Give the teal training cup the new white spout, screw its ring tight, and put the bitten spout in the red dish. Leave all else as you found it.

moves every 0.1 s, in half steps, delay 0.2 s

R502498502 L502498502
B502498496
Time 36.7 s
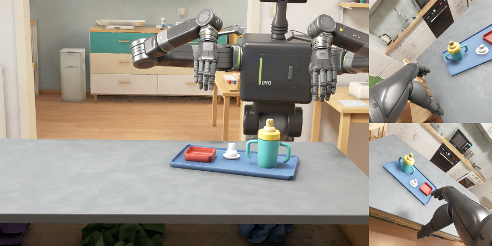C514 R524584703500600500490500400096t515488623i521606624m504606625r487607622l472604602e465568765 L606585674500600500510500599096t515512623i521394624m504394625r487393622l472396602e682562713

B506492485
B511485469
B516477455
B521471443
B524466435
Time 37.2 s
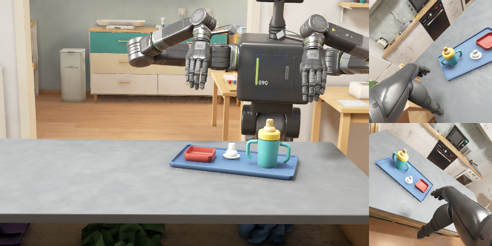C514 R515584705500600500484500401096t515488623i521606624m504606625r487607622l472604602e460568768 L594585671500600500517500599096t515512623i521394624m504394625r487393622l472396602e675562707

B525463429
B525463428
B525464429
B523466434
B520471443
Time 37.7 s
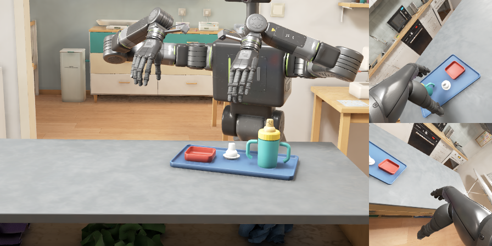C514 R466584721500600500457500410096t515488623i521606624m504606625r487607622l472604602e430568799 L532585666501600500543500590096t515512623i521394624m504394625r487393622l472396602e618562678

B516477455
B512484469
B506492483
hold
hold
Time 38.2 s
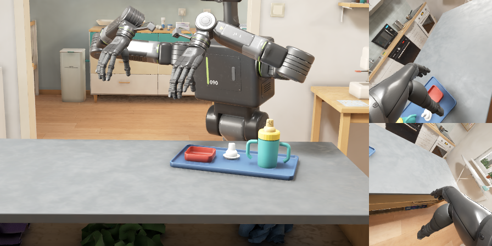C514 R442584735501600500444500417096t515488623i521606624m504606625r487607622l472604602e420568817 L500585671501600500556500583096t515512623i521394624m504394625r487393622l472396602e588562670

hold
hold
hold
hold
hold
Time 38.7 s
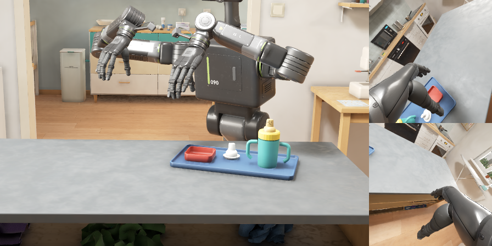C514 R443584735500600500444500417096t515488623i521606624m504606625r487607622l472604602e419568818 L501585671501600500556500583096t515512623i521394624m504394625r487393622l472396602e587562670

hold
E503501
E521506
E552515
E585525
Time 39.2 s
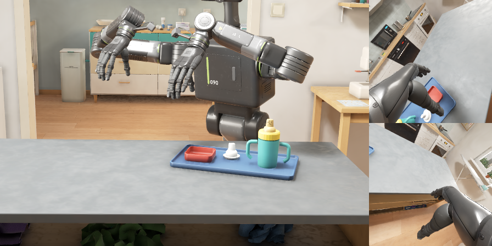C514 R443584736500600500444500417096t515488623i521606624m504606625r487607622l472604602e419568818 L501585671501600500556500583096t515512623i521394624m504394625r487393622l472396602e587562670

E608532
E611533
E594528
E562518
hold
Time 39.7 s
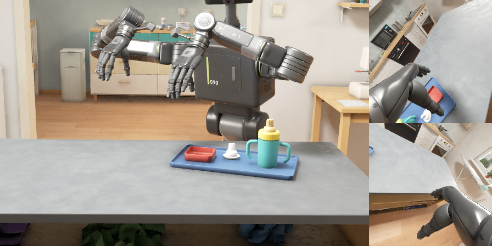C514 R443584735500600500444500417096t515488623i521606624m504606625r487607622l472604602e419568818 L501585671501600500556500583096t515512623i521394624m504394625r487393622l472396602e587562670

hold
hold
hold
hold
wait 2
Lr500501500
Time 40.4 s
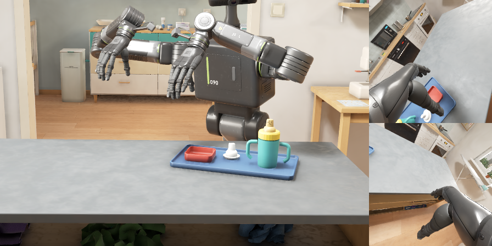C514 R443584735500600500444500417096t515488623i521606624m504606625r487607622l472604602e419568818 L501585671501600500556500583096t515512623i521394624m504394625r487393622l472396602e587562670

Li501500500m501500500r500518501l500505503
Li502500500r501548490l503533506
Li502500500m502500500r502562461l507560489
Lr502542450l507556459
Lr501515460l502527455
Ll501504474
hold
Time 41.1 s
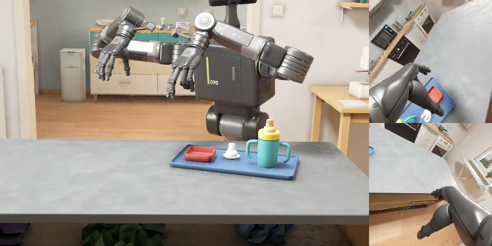C514 R443584735500600500444500417096t515488623i521606624m504606625r487607622l472604602e419568818 L501585671501600500556500583096t515512623i523394624m506394625r489459585l478458589e587562670

R504498500t500502501i500498501m500498500r500498500l500499501 Lt500498501i500505501m500502500r501500497l501499496
R510500492498500498500t500505501i500495501m500495500r500495500l500497502 L506498498500504500500t500493501i500508501m500508500
R523500483498498494500t500504501m500495500r500495500 L514500495500510500500t500489501i501507501m500511500r500500499l500500497
R541504464494496488500t500505501m500499500l500497501 L526500489500520500500t500493501i501505500m500505500
R558504448493496484500t500501500m500498500 L537500483500530500500i500501500
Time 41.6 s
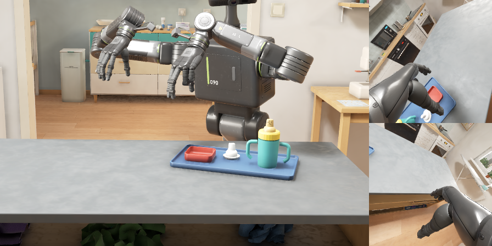C514 R443584735501600500444500417096t515490624i521603625m504604625r488604622l472603603e419568818 L501585671501600500557500582096t515509624i523400625m506397625r490460566l479461561e587562670

R570508437491494482500 L545500478500536502500t500493501i500504500m500504500r500500499l500500499
R579508431489494480500 L547502476500538502500t499500500i500501500m500502500r501500500l501500500
R581510427489494478500 L547502478500540500500t500495500i500503500m500503500r500500499
R581508427489494476500 L547502478500540500500t500485500i499508501m500507500r500500497l500499498
R579510429489492476500 L547500478500540500500t500501500i500501500m500501500r499500500l500499500
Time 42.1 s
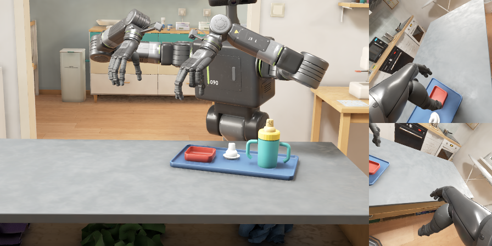C514 R460587720516598493448503414092t515493624i521601625m504600625r488601622l472600604e420570800 L510586666500600500577500563079t515500625i524406626m506405625r490460566l479461559e603568669

R579510429487492477500 L547502478500540500500t500506499i500497499m500498500r500500501l500500501
R579510429487494477500 L547500478500540500500
R579510429489494478500e522520435 L545500478500540500500t500504499i500498500
R579512431489494476500 L545502478500540500500
R579512429489494476500 L545502478500540500500
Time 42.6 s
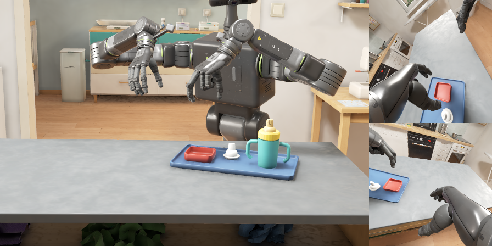C514 R480589701536592486454504411092t515493624i521601625m504600625r488601622l472600604e425575783 L522587660500600499594500533078t515500624i524406625m506406625r490460566l479461560e616572672

R577510429489494476500 L545502478500540500500
R579510429487494477500 L545500478500540500500e520504507
R577512429487494477500 L545500480500540500500e518502507
R579512431487494477500 L545500480500540500500
R577512431489494476500 L545502480500540500500
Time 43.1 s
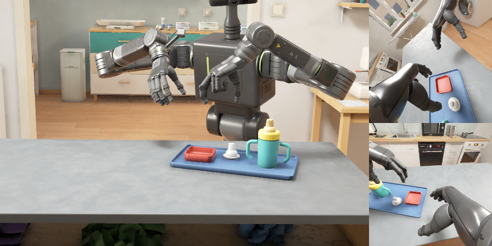C514 R500592683554582481460505408092t515493624i521601625m504600625r488601622l472600604e434583767 L533588654500600500600500500080t515501624i524406626m506406625r490460566l479461560e622575674

R577512431489494476500 L545502480500540498500
R577510429489494476500 L545500480500540498500
R577510429487496477500 L543500480500540500500
R577512429487496477500 L543500480500540500500
R577512429487494477500 L543502480500540498500
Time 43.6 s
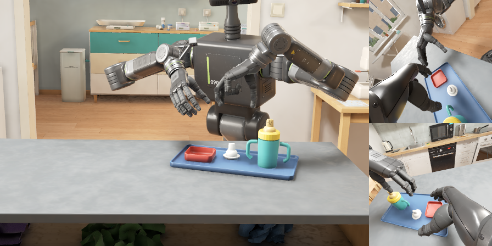C514 R518595666569569478466504406092t515493624i521601625m504600625r488601622l472600604e444589756 L543588649500600500595500469080t515501624i524406626m506406625r490460566l479461560e623576674

R575514431489494478500 L545500480500540498500
R573518435489496480500e572520461 L545500478498540500500
R566530448493498484500e557504468 L543500480498540500500
R559540462494498488500e543492474 L543500480500540498500e482480493
R547550476496500494500e531486479 L541500482500538498500e488462498
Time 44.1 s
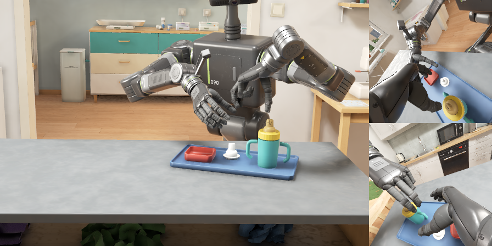C514 R538598648582552477472501404092t515493624i521601625m504600625r488601622l472600604e461596745 L554589643499600500579500439080t515501624i524406626m506406625r490460566l479461560e619576673

R537554485e525486483 L539500481500536498500e496444502
R526542493e520488489 L531498487498528500500e500444504
R518530499e516494493 L522498491498518500500e498456504
R508514502e510498496 L512498496e498476502
hold
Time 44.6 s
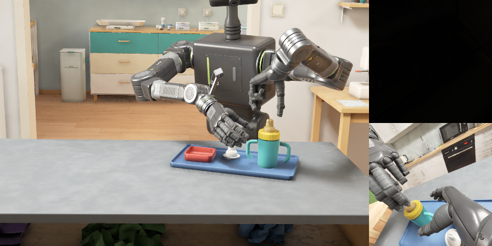C514 R550610641585547476473500404092t515493624i521601625m504600625r488601622l472600604e468594740 L564590637500600500556500417080t515501624i524406626m506406625r490460566l479461560e617566672

hold
R500498502 L498496504500500500500
hold
R504498502t500505500i500495500m500495500r500495500l500497502
R508502502t500511502i500495501m500497500e508494494
R516510499t500502500i500499500m500499500r500499500e516490491
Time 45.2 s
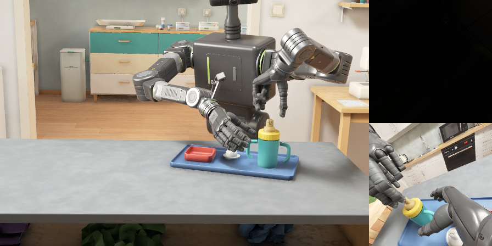C514 R551612641585547476472500404092t515494624i521600625m504600625r488601622l472600604e470594740 L565590637500600500553500415080t515501624i524406626m506406625r490460566l479461560e618563673

R528518495t500504500i500498500m500498500r500499500e527494487
R536524493t500516500i500491501m500494500e537504487
R538524493t500499500i500501500m500499500r500498500 L500498502
R536520493i500502499m500501500
R532516495t500490499
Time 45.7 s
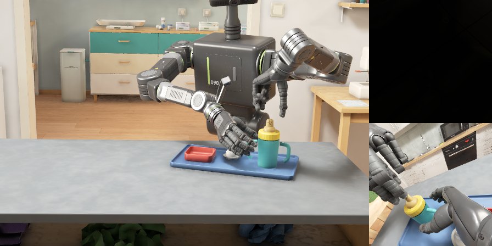C514 R556616640585547476473500404074t515505625i521593626m504595625r488597622l472597606e474593738 L565590637500600500553500415080t515501624i524406626m506406625r490460566l479461560e617563673

R526510497
R516506499
R510502500
hold
hold
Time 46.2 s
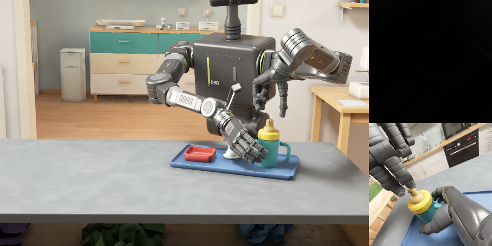C514 R564620638585547476473500404082t515498625i521595625m504595625r488596622l472597606e482595736 L565590636500600500553500415080t515501624i524406626m506406625r490460566l479461560e617563673

hold
hold
hold
R500496506
R500494506
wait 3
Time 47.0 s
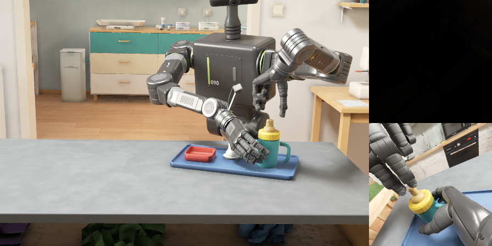C514 R564620638585547476472500404082t515498624i521595625m504595625r488596622l472597606e482596736 L565590636500600500553500415080t515501624i524406626m506406625r490460566l479461560e617563673

R500498504t500504500i500495500m500496500r500496500l501488503 L500500504500506500500e496494500
Rt500509500i500489500m500490500r500491500l501487503 L500504504500512500500e492488500
Rt500511500i500486500m500488500r500488500l500489502 L498510504500520500500e486480499
Rt500511500i500488500m500488500r500488500l500493500 L498514506500526500500e482472499
R500500506t500510500i500495500m500495500r500495500 L498518506500532500500e478466501
Rt500498500i500500501m500495500r500495500l500498500e504500498 L498520506498536500500e472466501
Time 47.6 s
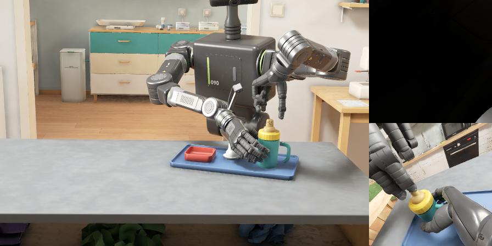C514 R564620638585547476472500404058t515509625i521581625m504583625r488583622l472582609e482596736 L565592637500600500543500410080t515501624i524406626m506406625r490460566l479461560e615559673

Rt500507500i500495500m500498500r500495500l500498500e502500500 L498522504498538500500e468468501
Rt501524496i499485498m500493498 L500522504500538500500e466472501
Rt503541490i499478496m500490498 L500522504500538498500e464472503
Rt503543487i499477495m500489497r500494499 L500522504500538498500e466482501
Ri500474495m500486497l500498500 L500522504500538500500e466482501
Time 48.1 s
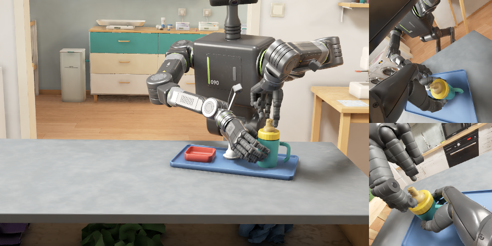C514 R564620638585547476472500404053t516512624i521580625m504580625r488577622l473578609e482595736 L565598637500600500512500401080t515501624i524406626m506406625r490460566l479461560e609551673

R500498502t502538490i500476495m500487497l500496500 L500520502500538500500e468486501
R500500502t501533492i500479496m501488498 L500516502500536500500e472488503
R500502504t500527495i499483498m501491499r500496499 L500514504500536500500e474490501
R500502504t499521497i499486498m500493499r500497500 L500514504500538500500e478494501
R500502504t498516498i499489499m500494499r500498500 L498512502498538500500e478498497
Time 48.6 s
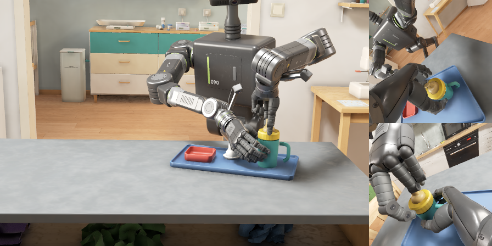C514 R564620638585547476472500404053t516512624i521580625m504580625r487576621l473575609e482595736 L565603637500600500483500401080t515501624i524406626m506406625r490460566l479461560e603548673

Rt498513499i500491499m500495499 L498512502500536500500e484502499
Ri500490499 L500510502500532500500
Rt499520497i499487498m500493499 L500506504500524498500
Rt500529495i499484498m500491499r501497500 L500504504498516498500
Rt500532493i499482497m500491498 L500500502498508500500
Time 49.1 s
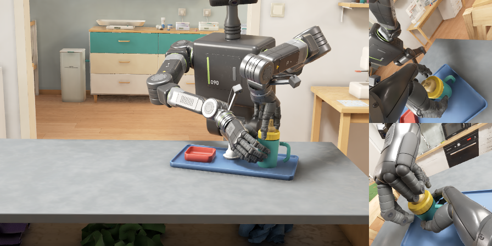C514 R564620638585547476472500404054t516511625i522580626m504580625r487576622l473575609e482596736 L565607637499600500455500411080t515501624i524406626m506406625r490460566l479461560e599547673

Rm500490498r501496499 L500498502
Rt500530494m500491498r500496499
Rt499528495i499483497
Rt499527495i499484497r500497500
Rt499525496i499485498m500492499
Rt499523496i499486498m500493499
Rt499522497i499487498 L500496506
Rt498521497 L500494506
hold
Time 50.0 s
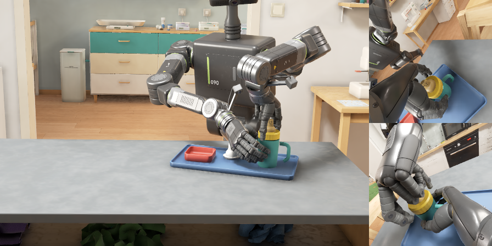C514 R564620638585547476472500404053t516511624i521580625m504580625r488576622l473575609e482596736 L565607637500600500450500413080t515501624i524406626m506406625r490460566l479461560e598547673

Rt499523497
Rt499524496i499486498
hold
Lt500494500i500504500m500505500
Rt499525496 Lt500488500i500510500m500511500
L500500504t500487500i500511500m500512500
L500500504500498500500t500495500i500510500m500506500
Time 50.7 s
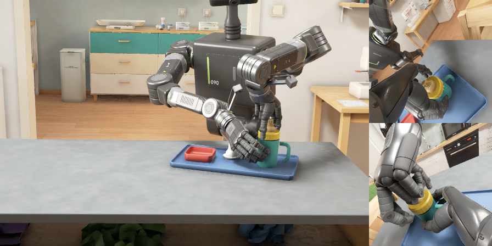C514 R564620638585547476472500404053t516511624i521579625m504580625r488576622l473575609e482596736 L565607638500600500450500413073t515497624i524409626m506409625r490460566l479461560e599547674

Lt500496500i500504500m500499500
L500500502500498500500t501486499i500505500m500507499r500500499l500500499
L500500502500498500500t502469495i499513499m500515497r500500497l500500497
Lt504456487i498522496m500522494l501500497
L500500504500488500500t504459489i498521497m500521495r500500497
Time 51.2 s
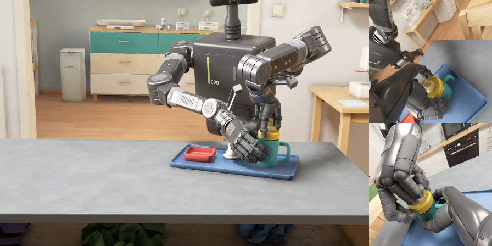C514 R564620638585547476472500404053t516511624i521579625m504580625r488576622l473575609e482596736 L565607638500600500451500413056t515488624i524417626m506416625r490460565l478461558e599547674

L500500504500468500500t504461490r500500497l501499498e516522495
L500500504500440500500t503466492i498518498m500518496l501500498e532536491
L502500502500410500500t503472494i498514498m500515497r500500497l500500498
L502500502500390500500t502479497i498510499m500511498l500500498e572534501
L500500504500380500500t502485498i498508499m500509499r500499497l500500498
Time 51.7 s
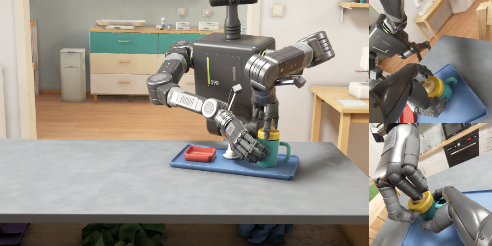C514 R564620638585547476473500404053t515511624i521579625m504580625r488576622l473575609e482596736 L565607638500600499477499403055t515487625i525418626m506417625r490460561l479460555e602550673

L500500504500378502500t502487498i498506499m500507499l500499498e605532520
L500498502500378502500t502488499i499506500l500499498
L500498502500378502500t502483498i499508500m500509499r499499499
L500498502500378502500t502475496i499512499m500512498l500499499e608518552
L500498502500380502500t502472495i498514498m500514497r500499499
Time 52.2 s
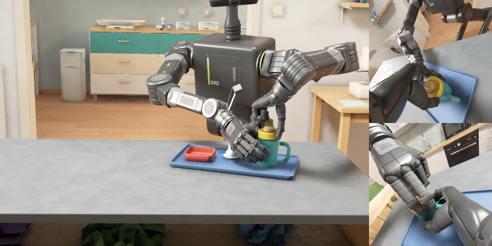C514 R564620638585547476473500404053t515511624i521579625m504580625r488576622l473575609e482596736 L565607638501600499570499428056t515489624i524417625m506417625r490459557l479459552e624557676

L500498502500384502500r500499499
L500498502500390502500t502474496i498513499m500513498r500499499
L498498502498398502500t502475496i498512499r500499499e552520542
L498498502498406502500
L498498504500408502500t501477496i498511499m500511498
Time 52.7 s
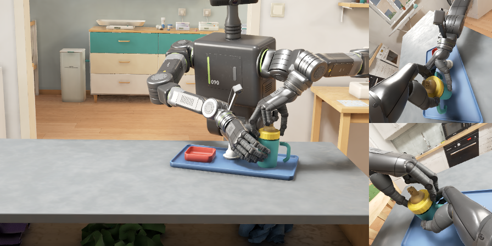C514 R564620638585547476473500404053t515511624i521580625m504580625r487576622l473575609e482596736 L565607638501600500598499518055t516488624i524418625m506417625r490458556l478459551e646562689

L498498502500406502500t501477497e512514506
L500498502500402500500t501478497i499510499
L500498502500398500500t502478497e481494481
L498498502500394500500
L498498502500388500500
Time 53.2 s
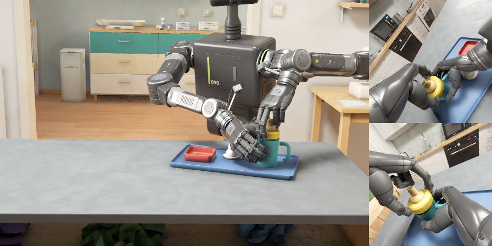C514 R564620638585547476473500404053t515511624i521580625m504580625r487576622l473575609e482596736 L565607638500600501555500583055t515488624i524418625m506417625r490457556l478459551e651564692

L498498500498382500500
L498498500498380498500e408446450
L498498502500382498500e400444456
L500498502500400498500
L500498502500424498500
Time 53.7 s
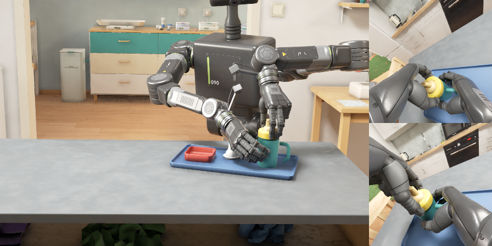C514 R564620638585547476473500404053t515511624i521580625m504580625r487576622l473575609e482596736 L565607638499600500454500589055t515488624i524418625m506417625r490457556l478459551e630553681

L500498502500456498500e460486488
hold
hold
L500498502
hold
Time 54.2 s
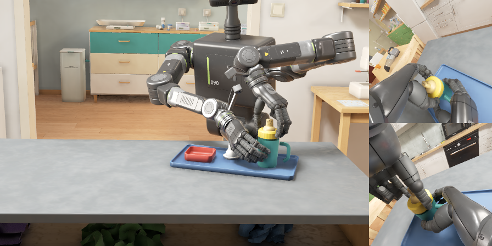C514 R564620638585547476473500404053t515511624i521580625m504580625r487576622l473575609e482596736 L565607638500600499426500567055t514488624i524418625m506417625r490457556l478459551e621549678

Lt502488499i499505500m500506499
L500498502500500500500t500499500i500501500m500501500
Lt500501500i500499500m500499500
Lt500501500i500498500m500499500
L500498502500512500500t500501500i500498500m500498500
L500498502500532500500t500502500i500497500m500497500
L500498502500560500500t500507500i500493500m500493500r500502502l500501502
L500498504500590500500t501507500i500495500m500495500r500502506l501502505
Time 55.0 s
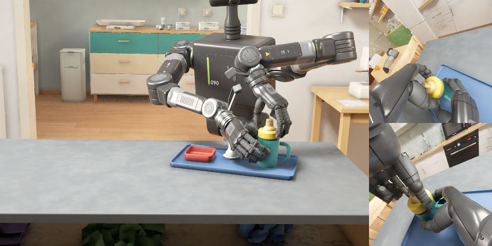C514 R564620638585547476473500404053t515511624i521580625m504580625r487576622l473575609e482596736 L565607638500600500432500574062t514492624i524415625m506414625r490457556l478459551e623550678

L500498504500610500500t501504500i499497500r500500505l500501504e596540542
L500496504498618500500t501500500r500501503
L500496504498616500500t500499500r500500502l500500502
L500496502498612502500r500500502
L500498502500606502500r500500502
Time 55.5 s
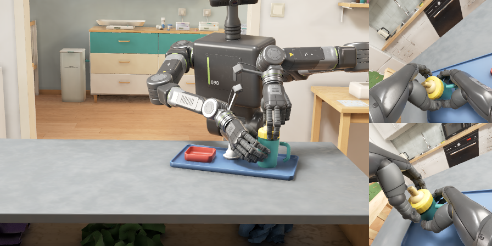C514 R564620638585547476472500404053t515511624i521580625m504580625r487576622l473575609e482596736 L565607638501600500504499600072t515497624i524410625m506410625r490459561l478460556e640557685

L500498502500600502500r500500502l500500502e531524527
L500498502500598502500r500500502
L500496500500596502500r500500502
L500498500500594502500l501500501
Ri499485498m499492499r501497499 L498496502500596502500
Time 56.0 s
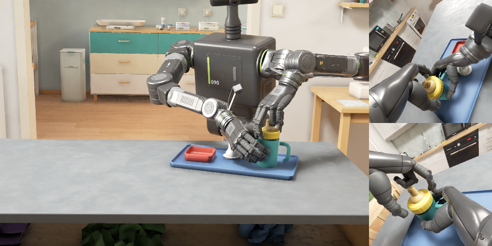C514 R564620638585547476472500404053t515511624i521580625m504580625r487576622l473575609e482596736 L565607638501600500580499560072t515497624i523410625m506410625r490459565l478460558e651565693

L498498502500604500500
L500498502500612500500
L500498502500616500500
L498496504500618500500e408482444
L498496504500620500500
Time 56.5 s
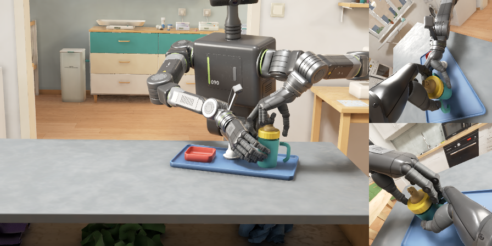C514 R564620638585547476472500404053t515511624i521579626m504580626r488576621l473575609e482596736 L566607638500600500597500477072t515497624i523410625m506410625r490459566l479460559e642563686

L498498502500620500500e390488452
L500498502500620500500
L500498502500618498500e399486474
L500498504498606498500e411460485
Re506498498 L500498504498594498500e422438499
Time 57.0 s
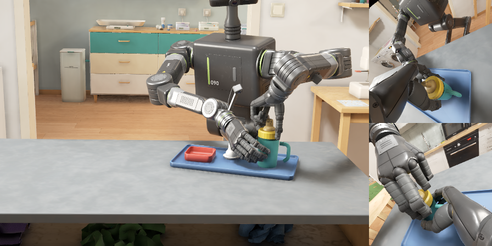C514 R564620638585547476473500404053t515511624i521579626m503579626r488576621l473575609e482596736 L565607638498600500522501403072t515497624i523410625m506410625r490459566l479460559e614560672

L502496502498582498500e434436508
Rt499524496m501493498r500498500 L502496502498574496500e446454506
L502496502500560498500e464466509
L502498502500536498500
hold
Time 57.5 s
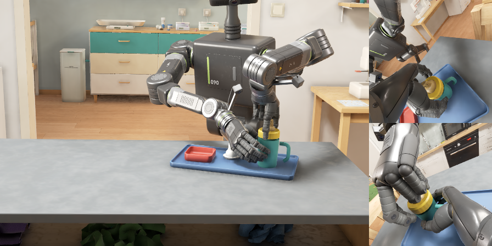C514 R564620638585547476473500404053t515511624i521579626m504580625r488576621l473575609e482596736 L565607638500600500459500409072t515497624i523410625m506410625r490459566l479460559e601549673

Rt499526496m500492499
hold
Lt500499500m500501500
Ri499484497 Lt500494500i500506500m500506500
Lt500489500i500511500m500511500
Lt500493500i500503500m500503500
L498498504500498500500t501479498i500509499m500509498r500500498l500500498
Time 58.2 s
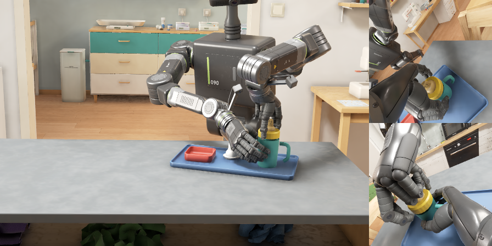C514 R564620638585547476472500404053t515511624i521579626m504580625r488577621l473575609e482596736 L565607638500600500450500413069t515495624i523411626m506412625r490459566l479460559e599546674

Lt502464492i499516498m499516496r500500497
Lt503457488i498521497m499521495l500500497
L500496504500484500500t503460489i498520497r500500497
L500496504500462500500t502461490i498521497m500521495r500500497l501499498e516520495
L500496504500432502500t502467492i499517498m500517496l501499498e538536491
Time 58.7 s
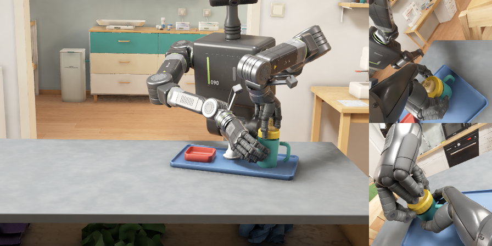C514 R564620638585547476473500404053t515511624i521579625m504579625r488576621l473575609e482596736 L565607638500600500451500413055t516487624i524418625m506417625r490459563l479460557e599546674

L500498502500406502500t501474495i499513499m500514498r499500497l500499498
L500498502500388500500t501481497i499510499m500510498l500500498e576534505
L500496502500382500500t501486498i499507499m500508499r500499497l500500498e594534512
L500496504500380500500t500490499i499506500m500506499l500499498
L500496502500380500500t500490499i499505500r500499498
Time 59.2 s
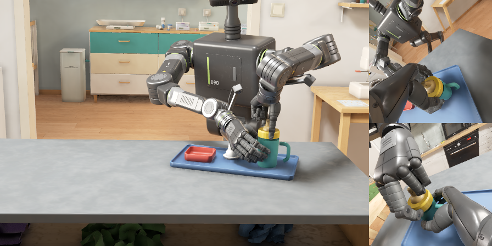C514 R564620638585547476473500404053t515511624i521579625m504579625r488576621l473575609e482596736 L565607638500600500510500400055t515488624i524418625m506417625r490459559l479459554e609552673

L500496502500380500500t501485499i499508500m500509499r499499499l500499499
L500496502498380502500t502477497i498512499m499513498r499499499
L500496502498382502500t502472495i498514498m499515497
L500496502498386500500t502472495i498514498
L498496502498392500500
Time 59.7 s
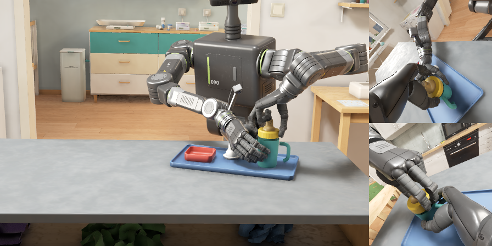C514 R564620638585547476472500404053t515511624i521579625m504580625r488576621l473575609e482595736 L565607638500600500594500466056t516488624i524418626m506417625r490458556l478458551e640560685

L498496502498398500500t501474495m500514497
L500496502500402502500t501475496i499512499m500513498
L500496502500404502500
L500496502500404500500t500477497i499511499m500512498r500499499
L498496500500402500500t500478497m500511498
